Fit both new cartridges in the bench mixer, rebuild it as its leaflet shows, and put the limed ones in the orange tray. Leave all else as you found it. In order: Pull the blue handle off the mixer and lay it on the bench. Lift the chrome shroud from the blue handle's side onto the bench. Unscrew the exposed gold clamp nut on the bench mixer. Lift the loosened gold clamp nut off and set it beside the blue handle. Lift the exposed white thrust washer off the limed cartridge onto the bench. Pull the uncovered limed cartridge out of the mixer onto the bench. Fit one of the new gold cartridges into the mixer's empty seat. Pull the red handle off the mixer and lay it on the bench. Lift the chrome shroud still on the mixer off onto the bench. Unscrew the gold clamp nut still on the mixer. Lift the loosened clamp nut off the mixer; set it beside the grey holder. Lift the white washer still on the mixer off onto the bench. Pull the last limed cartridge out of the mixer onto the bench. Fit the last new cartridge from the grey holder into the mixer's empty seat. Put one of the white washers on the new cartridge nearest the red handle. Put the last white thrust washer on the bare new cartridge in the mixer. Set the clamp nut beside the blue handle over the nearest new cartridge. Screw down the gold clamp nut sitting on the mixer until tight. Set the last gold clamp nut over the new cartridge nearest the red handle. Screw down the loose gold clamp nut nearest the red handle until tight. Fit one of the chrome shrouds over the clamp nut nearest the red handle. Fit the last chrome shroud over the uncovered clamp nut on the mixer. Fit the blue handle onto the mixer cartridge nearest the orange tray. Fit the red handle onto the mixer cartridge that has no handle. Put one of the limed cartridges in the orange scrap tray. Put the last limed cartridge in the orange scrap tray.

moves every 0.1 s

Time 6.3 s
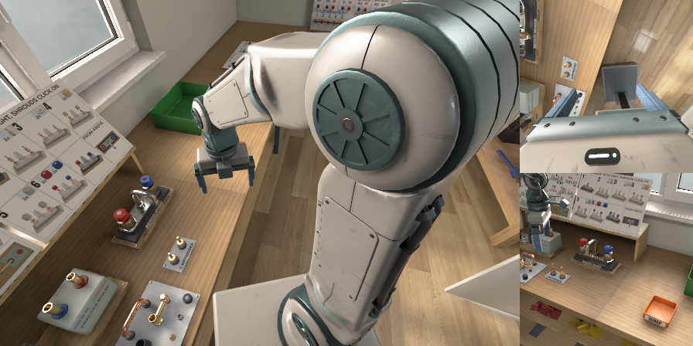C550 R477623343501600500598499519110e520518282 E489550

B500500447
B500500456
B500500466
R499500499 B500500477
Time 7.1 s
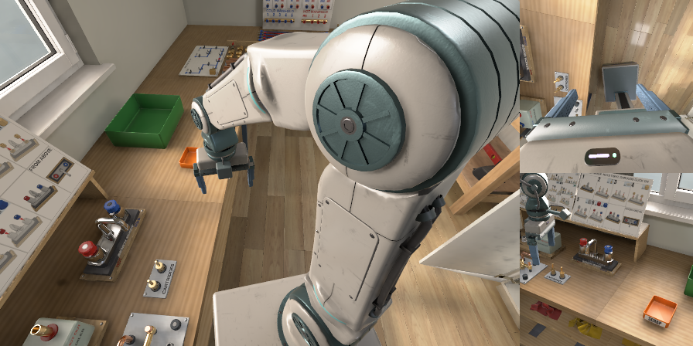C549 R477623343501600500598499519110e520518283 E489550

B545500501
B555500501
B558500501
B555500501
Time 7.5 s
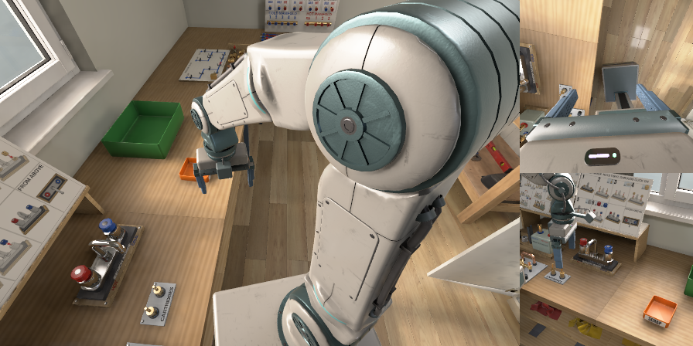C550 R477623343501600500598499519110e520518282 E489550

B545500500
B531500500
R500499498 B515500500
hold
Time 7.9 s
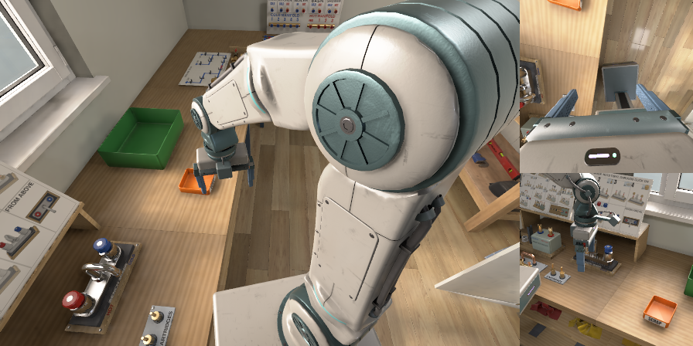C550 R477623343501600499598499519110e520518281 E489550

hold
hold
hold
hold
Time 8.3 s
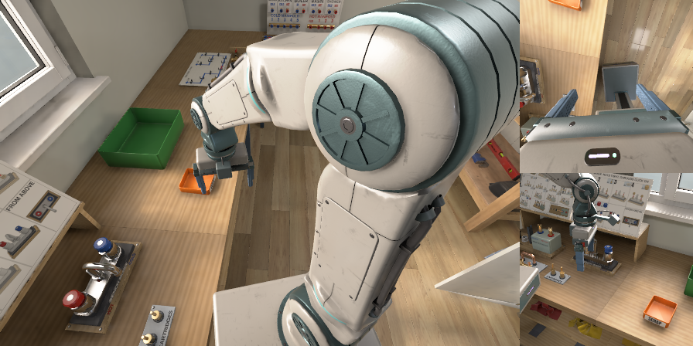C550 R477623343501600500598499519110e520518282 E489550

hold
E501500
E515502
E542507
E577513
